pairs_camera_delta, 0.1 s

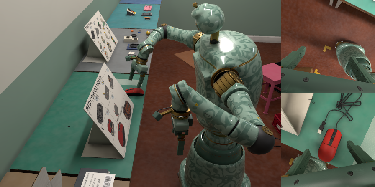R -34 -68 1645, -29 88 37, -48 -47 74, 92. L 138 176 1043, 1 84 54, -4 -53 84, 110. Base. Camera 903, -1 -85 -53

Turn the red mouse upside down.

R: position x=+2 y=-9 z=-2 rotation rx=-8.3 ry=-18.8 rz=+0.8 | L: position x=+0 y=+0 z=+0 rotation rx=-0.1 ry=+0.0 rz=+0.0 | base forward=+0 left=+0 turn_left=+0.0
